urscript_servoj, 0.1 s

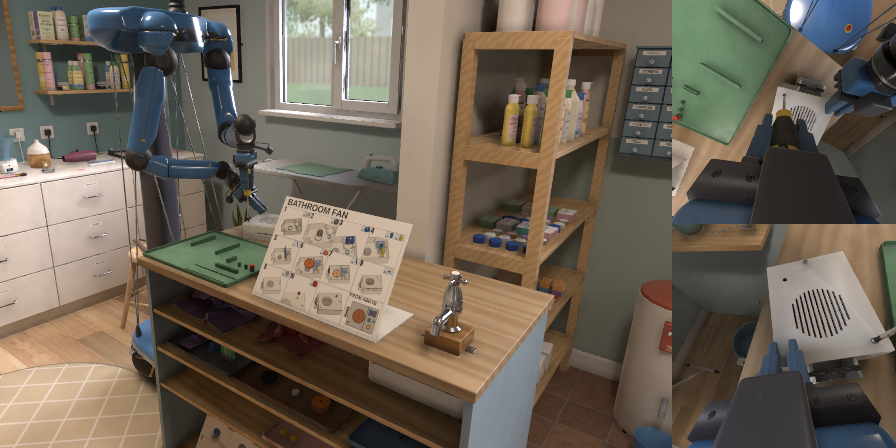R joints -40 -23 107 -40 -52 59, 405 -92 74, 75 -4 -66, -5 -100 0, 14. L joints -54 32 78 0 -110 -126, 400 -216 201, 1 0 -100, -1 100 0, 33. Torso joints 833. Base. Camera 1185 -1917 639, -24 92 -30, 97 26 2
servoj([-0.6954, -0.4000, 1.8745, -0.7050, -0.9079, 1.0297]) # right
rq_move(216) # right
servoj([-0.9342, 0.5661, 1.3544, -0.0072, -1.9159, -2.2003]) # left
rq_move(166) # left
set_torso([0.833])
set_base([0.000, 0.000, 0.0000])

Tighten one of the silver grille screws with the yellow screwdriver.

servoj([-0.6882, -0.3977, 1.8663, -0.6960, -0.9059, 1.0222]) # right
servoj([-0.9286, 0.5666, 1.3542, 0.0020, -1.9164, -2.1853]) # left
rq_move(255) # left
set_base([0.000, 0.000, 0.0004])
